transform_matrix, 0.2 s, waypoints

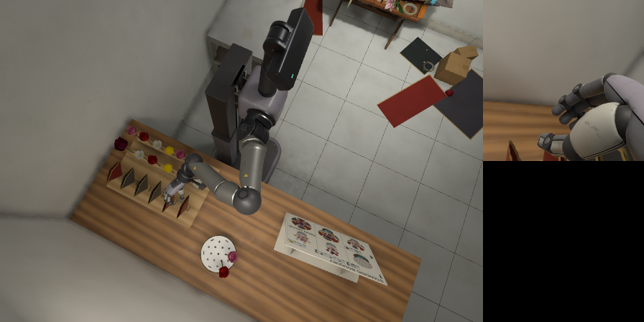R -102 -508 265, 20 -48 -86, -62 -74 26, 22, tips 12 22 105, 18 57 105, 3 57 105, -11 57 102. Base. Camera 176 -488 1427, -10 21 -97, 90 44 1
matrix: 0.758 -0.621 0.201 -0.102 -0.479 -0.738 -0.476 -0.508 0.443 0.264 -0.857 0.265; gripper: 0.022; thumb: 0.012 0.022 0.105; index: 0.018 0.057 0.105; middle: 0.003 0.057 0.105; ring: -0.011 0.057 0.102
base: 0.000 0.000 0.000

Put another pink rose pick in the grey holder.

matrix: 0.626 -0.770 0.125 -0.167 -0.597 -0.576 -0.558 -0.478 0.502 0.275 -0.820 0.265; index: 0.018 0.056 0.105
